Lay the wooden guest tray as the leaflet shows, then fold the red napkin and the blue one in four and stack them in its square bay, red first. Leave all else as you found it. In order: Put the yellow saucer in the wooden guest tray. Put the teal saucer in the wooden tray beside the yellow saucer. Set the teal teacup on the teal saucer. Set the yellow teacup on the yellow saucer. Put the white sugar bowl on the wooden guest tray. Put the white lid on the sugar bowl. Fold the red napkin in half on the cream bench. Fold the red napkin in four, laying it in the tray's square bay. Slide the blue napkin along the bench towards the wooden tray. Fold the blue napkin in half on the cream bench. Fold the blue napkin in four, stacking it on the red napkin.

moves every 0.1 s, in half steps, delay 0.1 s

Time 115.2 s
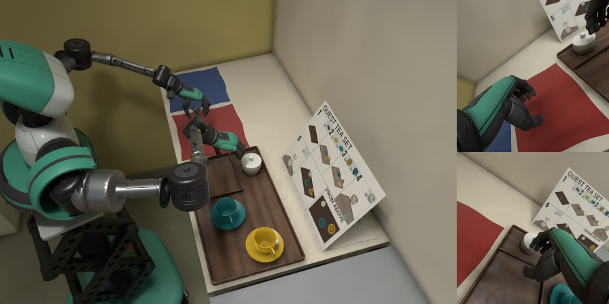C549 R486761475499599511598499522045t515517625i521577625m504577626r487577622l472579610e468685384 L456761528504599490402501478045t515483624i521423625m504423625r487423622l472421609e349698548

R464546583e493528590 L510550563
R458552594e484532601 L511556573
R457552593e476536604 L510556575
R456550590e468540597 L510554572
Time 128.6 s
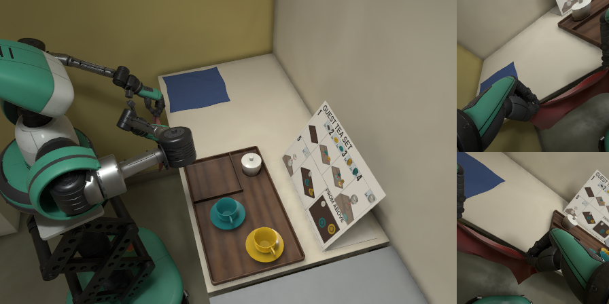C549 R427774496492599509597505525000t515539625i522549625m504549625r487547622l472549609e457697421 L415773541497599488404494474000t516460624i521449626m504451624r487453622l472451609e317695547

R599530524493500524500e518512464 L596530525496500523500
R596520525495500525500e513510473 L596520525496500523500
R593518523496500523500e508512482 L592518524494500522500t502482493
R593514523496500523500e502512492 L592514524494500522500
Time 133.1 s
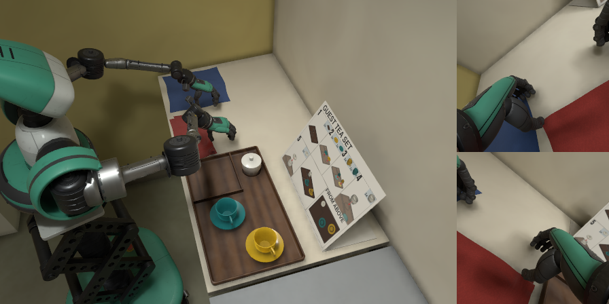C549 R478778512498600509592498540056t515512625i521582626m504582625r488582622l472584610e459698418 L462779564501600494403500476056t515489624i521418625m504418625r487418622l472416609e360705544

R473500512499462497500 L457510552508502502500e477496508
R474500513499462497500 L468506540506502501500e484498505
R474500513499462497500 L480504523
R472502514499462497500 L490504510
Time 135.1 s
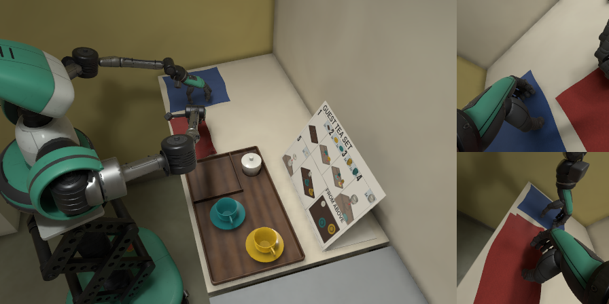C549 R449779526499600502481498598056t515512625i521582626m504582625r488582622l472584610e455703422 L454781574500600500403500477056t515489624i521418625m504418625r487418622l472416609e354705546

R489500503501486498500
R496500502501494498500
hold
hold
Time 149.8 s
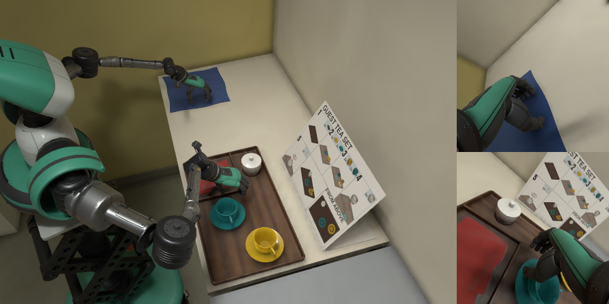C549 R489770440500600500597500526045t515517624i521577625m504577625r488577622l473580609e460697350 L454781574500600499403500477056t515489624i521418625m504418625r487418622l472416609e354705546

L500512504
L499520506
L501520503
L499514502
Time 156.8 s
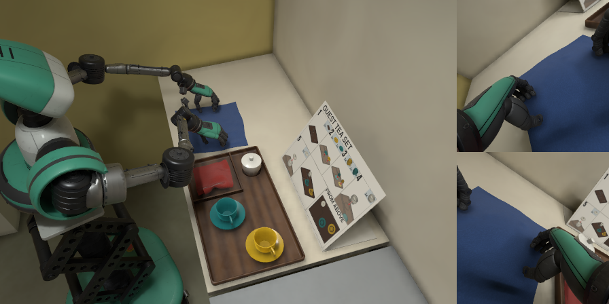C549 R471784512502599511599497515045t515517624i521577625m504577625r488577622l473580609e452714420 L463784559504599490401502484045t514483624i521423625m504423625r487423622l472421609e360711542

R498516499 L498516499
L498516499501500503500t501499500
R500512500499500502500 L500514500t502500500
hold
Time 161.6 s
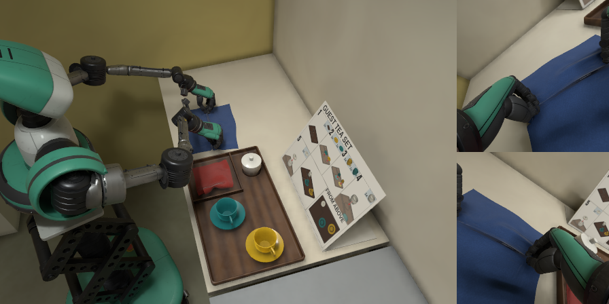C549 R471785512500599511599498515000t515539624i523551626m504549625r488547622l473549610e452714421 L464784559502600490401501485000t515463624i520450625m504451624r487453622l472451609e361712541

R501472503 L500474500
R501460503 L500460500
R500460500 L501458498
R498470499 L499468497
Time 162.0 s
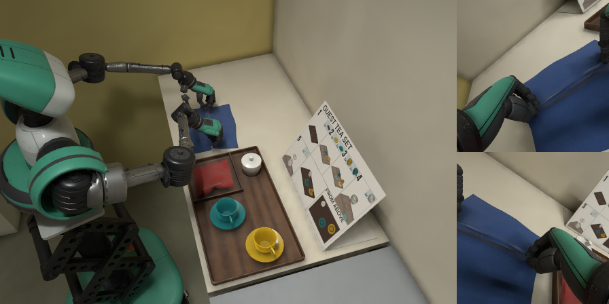C549 R471780513500599511599498515000t515539624i523551626m504549625r488547622l473549610e453713420 L464779559502600491401501485000t515462624i520449626m505451624r487453622l472451609e360710543

R500484500 L498484499
R500494500
L500500500
hold
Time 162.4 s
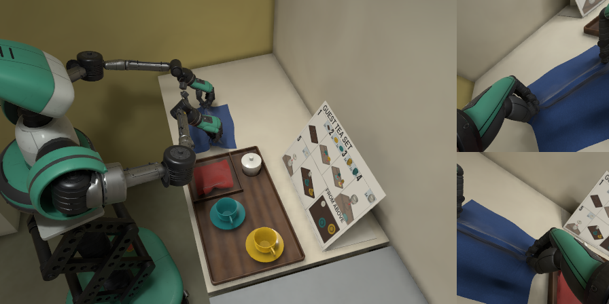C549 R471777513500599510599498515000t515539624i523551626m504549625r488547622l473549610e454711420 L464776559502600491401500485000t515462624i520449626m505451624r487453622l472451609e359708544

hold
R487482495499498502500 L484480496500498500500
R468460491500498504500 L466458490497498501500
R448434487501496503500e517472487 L442434485497496501500
R434426483e517468491 L428426480499496502500
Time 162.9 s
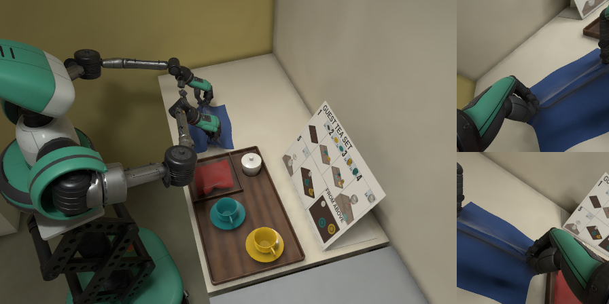C549 R468773512499599510599500516000t515539624i523551626m504549625r488547622l473549610e455710418 L461772558502599490401500484000t515462624i520449626m505451624r487453622l472451609e355706545

R436436482498496499500 L428436480500496500500
R444458485 L438456483
R452468487499496502500 L448468487499498502500
R454472488 L451472486499498502500
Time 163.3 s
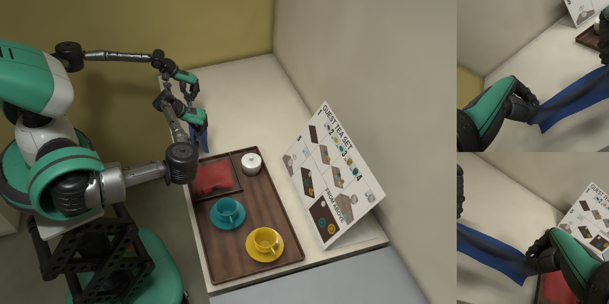C549 R456761509499599510598499518000t515539624i523551626m504549625r488547622l473549610e458705417 L447760554503599490402501482000t515462624i520449626m505451624r487453622l472451609e339700549

R451474486 L447476484500496500500e444476501
R446480486500498500500 L443480484
R443484486500496500500 L440484484499498502500
R445486487e494494510 L440486484497498501500
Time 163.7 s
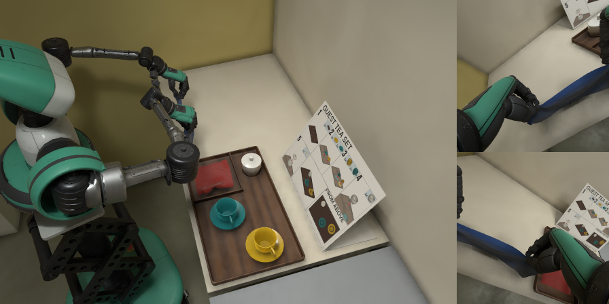C549 R445755505498599511598500520000t515539624i523551626m504549625r488547622l473549610e457705417 L435755551503600491402501479000t515462624i520449626m505451624r487453622l472451609e325695549

R446490486497498501500 L441488483
R444492485498498499500 L441490483499498502500
R443494484500496500500 L441494483499498502500
R442494485 L438494483500498500500
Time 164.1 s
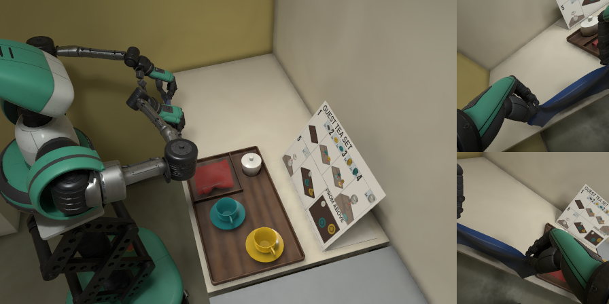C549 R435753503498599510598500522000t515539624i523551626m504549625r488547622l473549610e456704419 L425753548503599490402500478000t515462624i520449626m505451624r487453622l472451609e316692547

R426502481499496502500e485508522 L421500478500496500500
R416516478e480514528 L410514477
R443548484e482524515 L438550483
R488580498e489534499 L484582496499498502500
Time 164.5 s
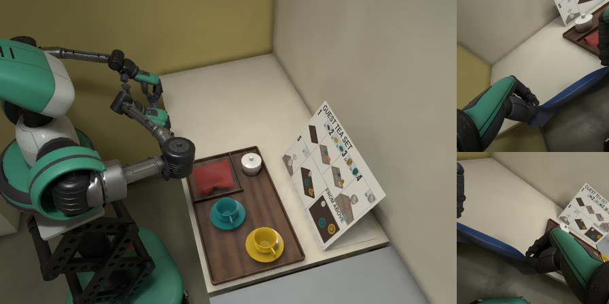C549 R421754499497599510597500524000t515539624i523551626m504549625r488547622l473549610e453706423 L410753544503599490403500475000t515462624i520449626m505451624r487453622l472451609e301689541

R532596509497498505500e499532481 L530596508497500505500
R558592515497498510500e507528472 L556592515496500511500
R580568520497500517500e515516465 L579570522496500519500
R593550523496500523500e518508464 L592550524496500523500
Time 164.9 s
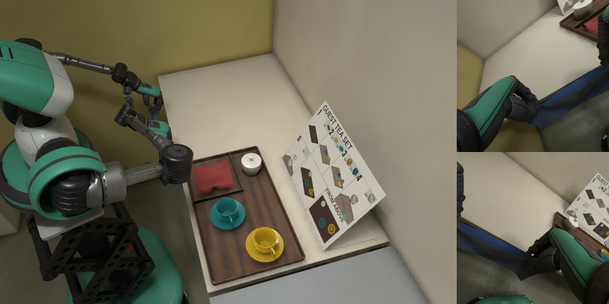C549 R423771500495599509597503525000t515539624i523551626m504549625r488547621l473549610e452712421 L412770545499599488403497475000t515462624i520449626m505451624r487453622l472451609e308693545

R601532525495500525500e517500470 L600530527496500523500
R599524524495500525500e511498481 L598524526494500522500
R596518525495500525500 L595518526494500522500
R595514524496500523500 L595514526496500523500
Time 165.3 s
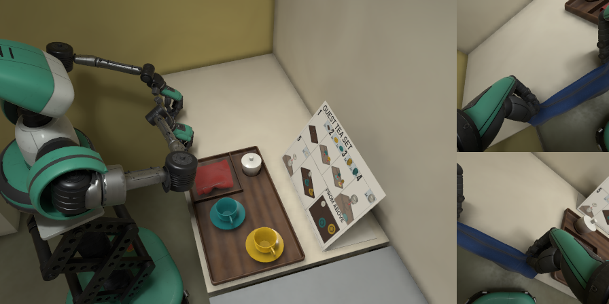C549 R441779505478598504595520524000t515540624i523551626m504549625r488547622l473549610e455713415 L430779550483597484405480476000t515462624i520449626m505451624r487453622l472451609e334701549

R595514524494500522500 L594512525496500523500
R590514523495500520500 L592512524497498521500
R578510521496500519500 L578510521496498519500
R560508516497500514500 L559508517497500514500
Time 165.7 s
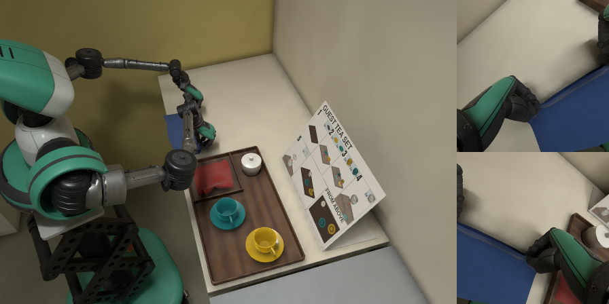C549 R460782510463593500590536523000t515540624i523551626m504549625r488547621l473549610e454713418 L448782555468593480410464477000t515462624i520449626m505451624r487453622l472451609e361706543

R533504507 L531504511
hold
R500498500501502498500
L499498502
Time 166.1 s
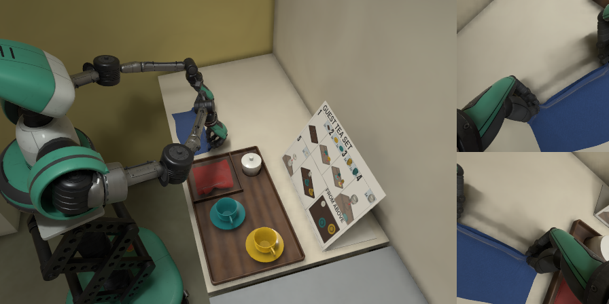C549 R468783512456590499587543523000t515540624i523551626m504549625r488547622l473549610e451713423 L456783556462590479412457478000t515462624i520449626m505451624r487453622l472451609e376707535

hold
hold
hold
hold
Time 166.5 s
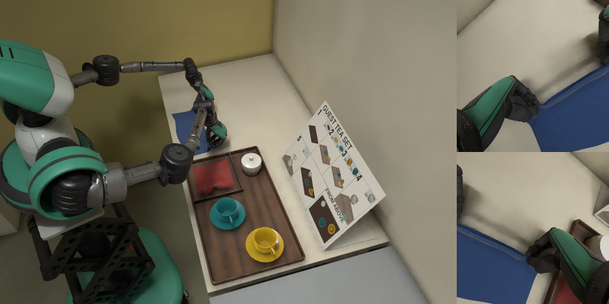C549 R468783512457590499588542522000t515540624i523551626m504549625r488547622l473549610e451713423 L456783557462590479412458478000t515462624i520449626m505451624r487453622l472451609e376707535

hold
Rt502518493i497488495m501496498 Li500512495r500499500
Rt501508497i498498499m500505500r499508502l498507501 Lt501490496i501503498m500496500r499492501l498494501
Rt500488500i500516501m500519501r499521502l497522502 L502500501t500507500i501487501m499484502r499482501l498484502
Rt500473501i500524500m500529501r499529500l499531500 Lt499520501i499479501m499473502r499475501l499477500
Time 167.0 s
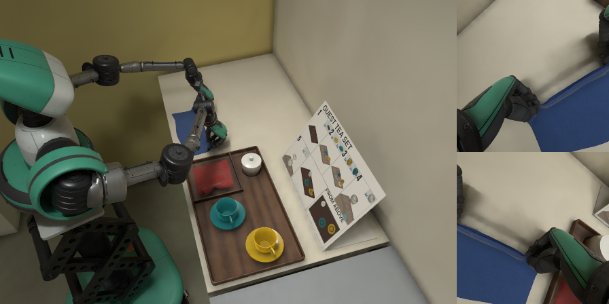C549 R468783512457590499588542522000t515541623i522553626m504552625r487552623l472553610e451713423 L456783557462590479412458478000t516461624i522448626m504449624r487449622l471447610e376707535

Rt500471501i499524499m500522500r500522499l501525499 Lt500524501i499475500m500479500r500477500l502478499
Ri499518498m501512499r501510499 Lt500516500i500485499m500487499r502488499
Rt500493500i499513499m500512500r501508499l502506499 Li500492499m500492500r501495499l502493499
R503504499i499510500m500511500r501509499l501503499 Lt500501500i500495499m500495500r501495499
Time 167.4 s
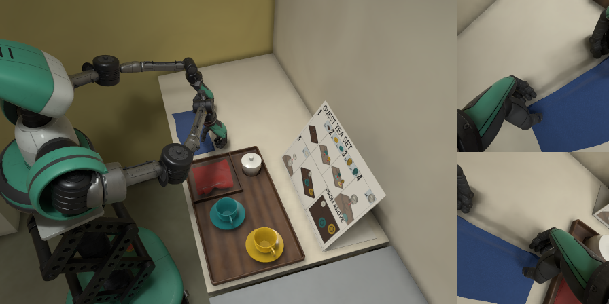C549 R467783512457590500588542522047t515514624i521575625m504575625r487576622l471581610e451713423 L456782557462590479412458478041t515482624i521426625m504426625r487426622l472424610e377707535

Ri499509500m500510500r501509499 Li500496500m500495501r500497499
Ri500508500m500509501r500507499 Li500496500l500499500
hold
R507508499501500498500r500504500 L503504502501500498500m500496501
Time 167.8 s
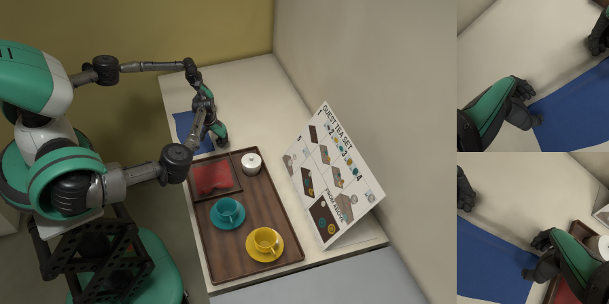C549 R467782512457590500588542523055t515512625i520581625m504582624r488583621l472584609e451713423 L456782557462590479412458478045t515483624i521423625m504424625r488422621l473421609e376707535

R511508501502500492500 L508502502502500492500i500498501r500501500
R517506503504500484500m500506502r500502501 L516502504505500482500m500496501
R520506505506500473500i501504501m500506502r499501501e510494490 L522502506508500474500m500496501e464498523
R527506506507500467500r499499501e509492492 L527502509509500468500e462502522
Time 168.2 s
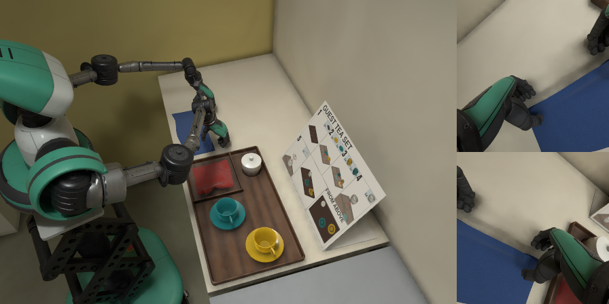C549 R470782512465594502591534523058t515512625i521585625m504583625r488586621l472584609e452712421 L458782557470594482409466477047t515483624i521421626m504422625r488423621l473421609e372707538

R531504506508500465500i500499501r500497501 L530502508509500464500i500501500m500498501e462506518
R531500506509500468500i500496500m500504501r500497500 L528498507508500465500i500502500
R526492508510500471500i500495500r500497500 L525492505506500469500m500502500
R518474505507500476500m500496500 L518474505507500476500m500503499
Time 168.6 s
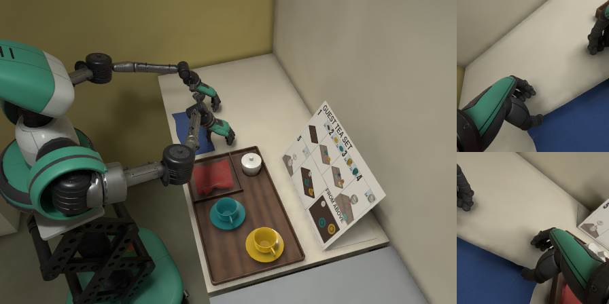C549 R477783514487599507596511525059t515512625i521584626m504588626r487584622l472584609e453711420 L465782559492599487404489475047t515483624i521422626m504420626r488423621l473421609e366709540

R510460503505498482500m500495499 L511456504505500482500m500503499
R500466504503492490500m500495499 L503446511505500491500
R491488504500484496500 L495444520505498498500
R482500508498474499500 L491432532510498503500
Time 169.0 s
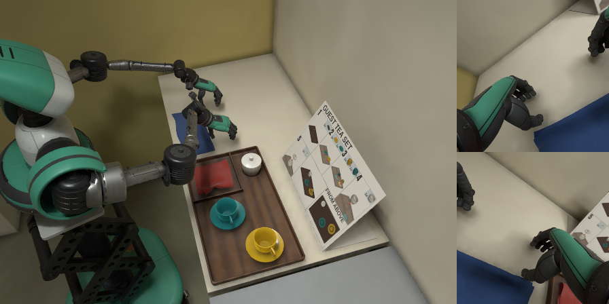C549 R479777515497599510596500528056t515512625i521582626m504583625r487582622l472584609e455709419 L467774561503600491403500475045t515483624i521423626m504423625r488423621l473421609e362706543

R477502512498468499500 L490424538511498504500
R474500513499464497500 L492430535511500504500
R472500514499462497500 L492448526508500502500
R472500514499462497500e506492494 L495472513
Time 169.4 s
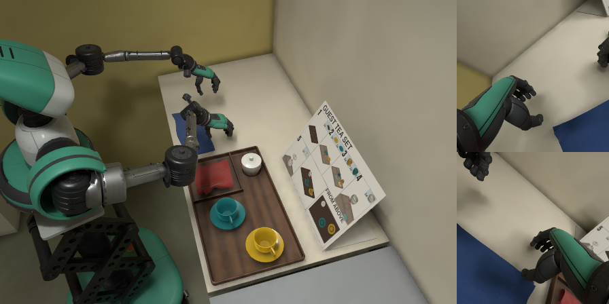C549 R474778517497600508587499549056t515512625i521582626m504582625r487582622l472584609e456709417 L465760568500600499403500474045t515483624i521423626m504423625r488423621l473421609e360700545

R472502514499462497500e505490496
R473500515499462497500 L500498500
R473502512498462499500
R473500512498462499500
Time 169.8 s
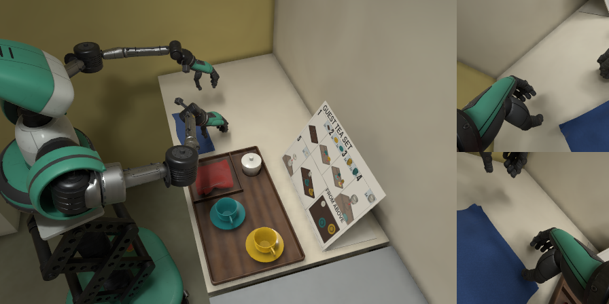C549 R469778520497600507573498568056t515512625i521582626m504582625r487582622l472584609e457708416 L465758569500600500403500474045t515483624i521423626m504423625r488423621l473421609e359699545

R473502512499462497500
R473500515499462497500
R473502515499462497500
R473500515499464497500
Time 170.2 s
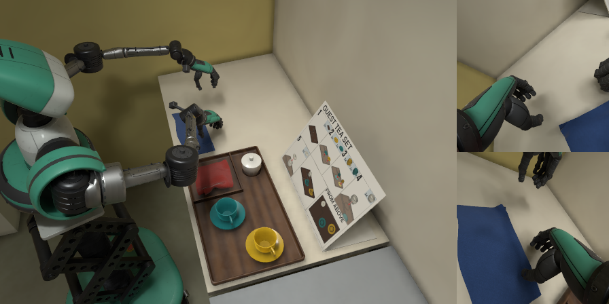C549 R463778522497600504552498585056t515512625i521582626m504582625r487582622l472584609e457708417 L465758569500600500403500474045t515483624i521423626m504423625r488423621l473421609e359699545

R472500514499462497500
R472500514499462497500e496492511
R472500514499462497500
R472500514499462497500
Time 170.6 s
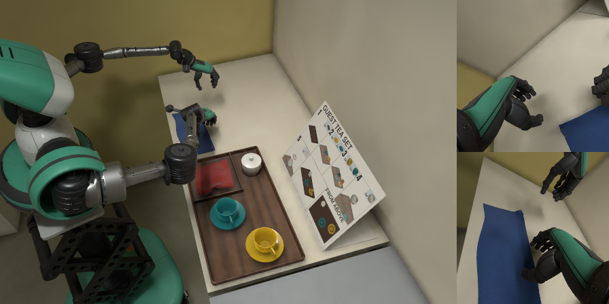C549 R458779525498600503528498596056t515512625i521582626m504582625r487582622l472584609e456707418 L465758569500600500403500474045t515483624i521423626m504423625r488423621l473421609e359699545

R472500514498462499500
R473502512498462499500
R473502512499462497500
R473502512499464497500
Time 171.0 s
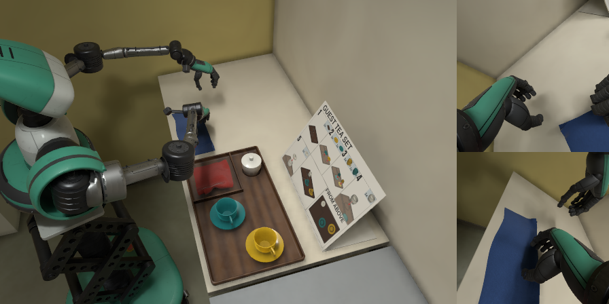C549 R452779528498600501502499600056t515512625i521582626m504582625r487582622l472584609e454708422 L465758569500600500403500474045t515483624i521423626m504423625r488423621l473421609e359700545

R475502511499466497500
R481502510499472497500
R485500506499480497500
R494500503498490499500
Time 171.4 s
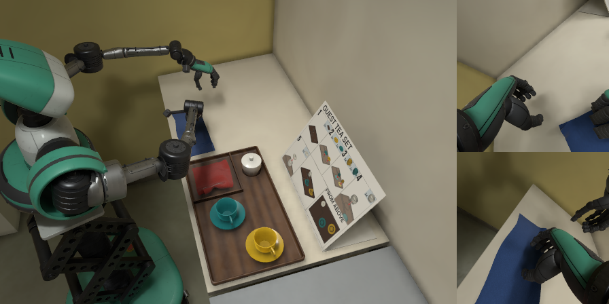C549 R447780530500600500477500597056t515512625i521582626m504582625r487582622l472584609e449711426 L465758569500600500403500474045t515483624i521423626m504423625r488423621l473421609e359700545

R497500501500496500500
R500500500
hold
hold
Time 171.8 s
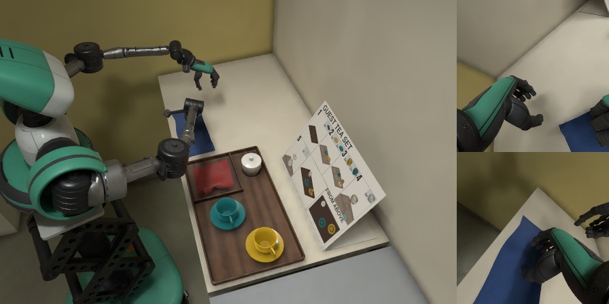C549 R446779531500600500474500597056t515512625i521582626m504582625r487582622l472584609e449711427 L465758569500600500403500474045t515483624i521423626m504423625r488423621l473421609e359700545

R501508498500498500500
R502524497500494500500
R502534497500494500500
R501534498
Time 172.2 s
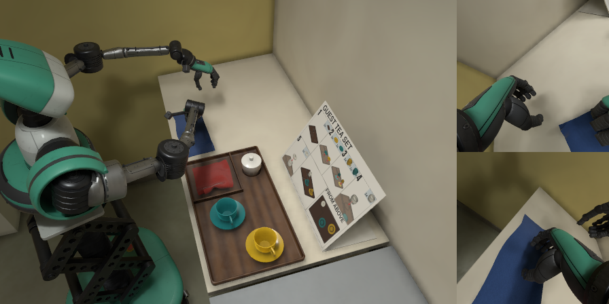C549 R447783530500600500471500596056t515512625i521582626m504582625r487582622l472584609e447714427 L465758569500600500403500474045t515483624i521423626m504423625r488423621l473421609e359700545

R500524500
R500516500
hold
R501512498t500502500
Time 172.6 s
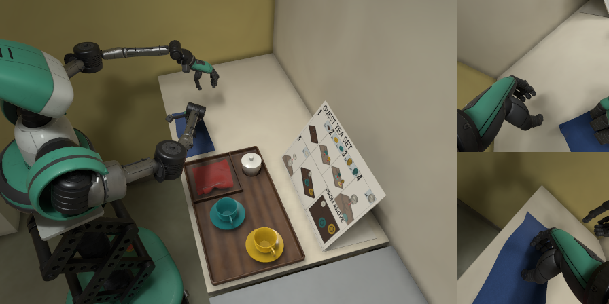C549 R447785530500600500471500596056t515510624i521582626m504582625r487582622l472584609e446715428 L465758569500600500403500474045t515483624i521423626m504423625r488423621l473421609e359699545

R501510498497498501500
hold
hold
R500508496t500502500m500501501
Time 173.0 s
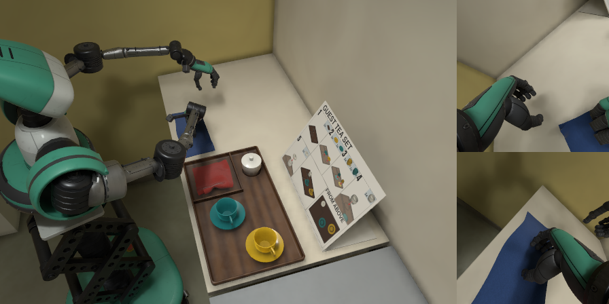C549 R447785531500600499470501595055t515511624i521582626m504581625r487582622l472584609e445715429 L465758569500600500403500474045t515483624i521423626m504423625r488423621l473421609e359700545

Ri499500500
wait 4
Rt501501500m500501501
Ri501500499
hold
hold
Rt500505500i500495500m500495500r500495500l500495500
Ri500495501
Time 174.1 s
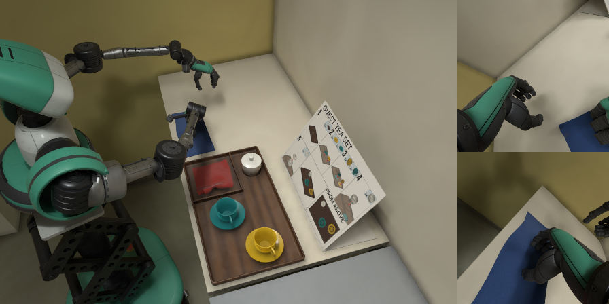C549 R447785530500600499470501595055t515512624i521582625m504582625r487582622l472584609e446715428 L465758569500600500403500474045t515483624i521423626m504423625r488423621l473421609e359700545

Ri500495501r500495500l500495500
R501510498t500505500i500495500m500495500r500495500l500495500
Ri500495500r500495500l500495500
Rt500505500i500495500m500495500r500495500l500495500
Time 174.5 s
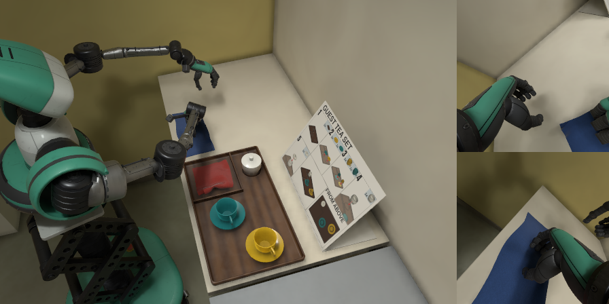C549 R447785530500600499470501595047t515515624i521576625m504577625r487576622l472578609e445715429 L465758569500600500403500474045t515483624i521423626m504423625r488423621l473421609e359700545

R501508498i500495500m500496500r500494500l500495500
Rt500505500i500495500m500496500r500494500l500495500
Rt500505500i500495500m500496500r500494500l500495500
Rt500506500i500495500m500496500r500494500l500495500
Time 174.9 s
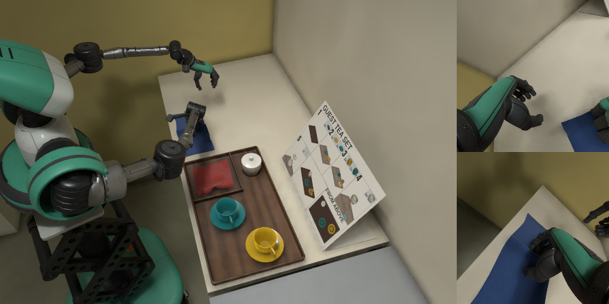C549 R447785530500600499470501595039t515517625i521571625m504571625r487569622l472571609e445715429 L465758569500600500403500474045t515483624i521423626m504423625r488423621l473421609e359700545

Rt500506500i500495500m500496500r500494500l500495500
Rt501506500i500495500m500496500r500494500l501495500
Rt501507500i500495500m500496501r500494500l501495500
Rt501507500i500495500m500496501r500494500l500495500
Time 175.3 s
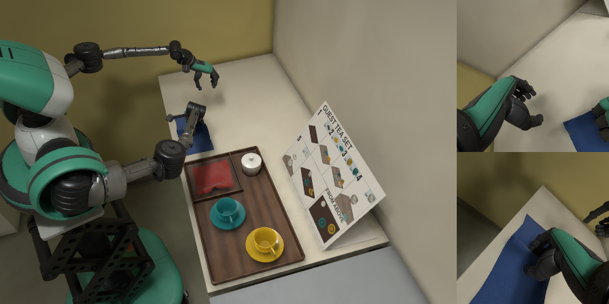C549 R447785530500600499470501595028t515522625i521564625m504566625r487560622l472564609e445715429 L465758569500600500403500474045t515483624i521423626m504423625r488423621l473421609e359700545

Rt500507500i500495500m500495500r500494500l500495500
R499508497t500507500i500495500m500495500r500494500l500495500
R499508497498502499500t500507500i500494500m500495500r500494499l500495500
Rt501508499i500494500m500495500r500494499l500495500
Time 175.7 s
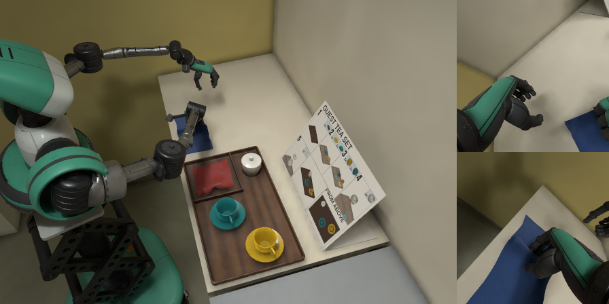C549 R447785530500600499470501595017t514528625i521559626m504560625r487554622l472558609e445714429 L465758569500600500403500474045t515483624i521423626m504423625r488423621l473421609e359700545

Rt501508499i500494500m500495500r500495500l500495500
Rt500507500i500494500m500495500l500495500
Rt500505500i500494499m500495500l500495500
R502508497t500507500i500494499m500495500
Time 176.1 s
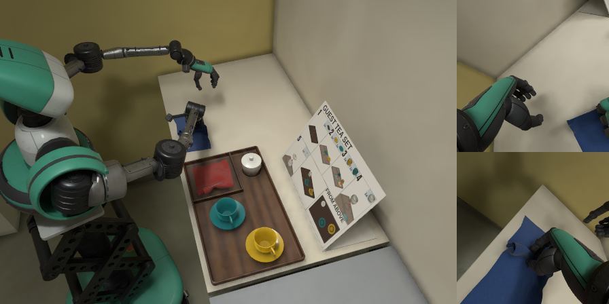C549 R446785530500600498471502596002t515535625i521552626m504553626r487547622l472551609e446714429 L465758569500600500403500474045t515483624i521423626m504423625r488423621l473421609e359700545

Rt500502499m500494499
Rt501508498m500498499
Rt501516495i498491497m501496498
Rt502523492i498487495m501495497
